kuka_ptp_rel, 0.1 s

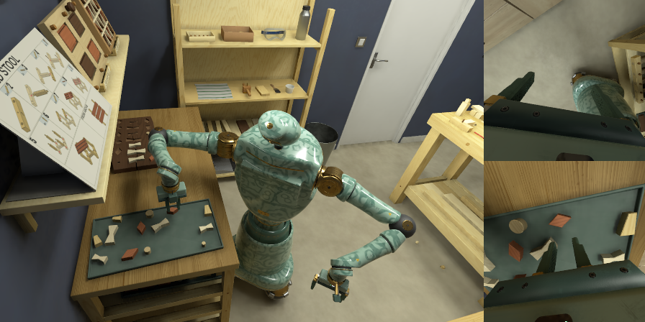R joints 108 71 -84 123 138 -121 48, 432 -321 940, 0 0 -100, -71 70 0, 31. L joints 26 81 -45 124 85 -81 67, 348 383 701, 0 0 -100, 0 -100 0, 110. Torso joints 215. Base. Camera 1039 207 1869, -71 -28 -64, -43 90 8

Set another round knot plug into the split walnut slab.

R: PTP_REL {A1 1.76, A2 -3.90, A3 -2.11, A4 -0.65, A5 -0.45, A6 1.63, A7 2.29}
L: PTP_REL {A1 -0.03, A2 0.04, A3 0.00, A4 0.03, A5 -0.03, A6 0.05, A7 0.01}
